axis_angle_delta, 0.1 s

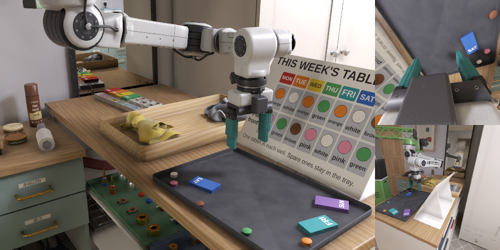R 459 -399 113, 0 0 -100, -85 53 0, 82. Base. Camera -364 -707 464, 81 47 -34, 50 -87 0

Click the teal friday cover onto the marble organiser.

position: -3.2 -5.8 -0.1; rotation: -0.25 -0.02 -0.97 1.2
base: 0.0 0.0 0.0
